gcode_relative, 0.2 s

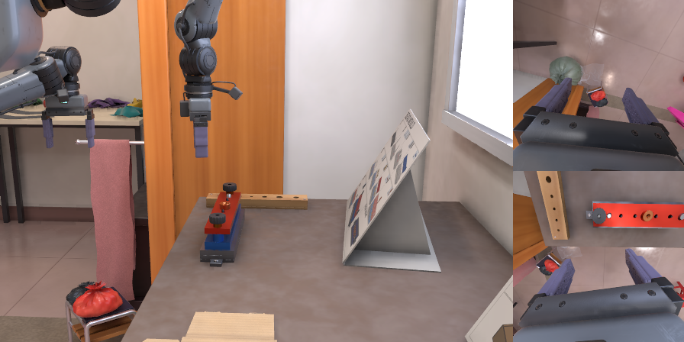R 341 -417 187, 0 0 -100, -100 -8 0, 94. L 457 -75 179, 0 0 -100, 0 100 0, 94. Base. Camera -973 -479 466, 97 -5 -25, -5 -100 0

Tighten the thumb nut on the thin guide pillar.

M2
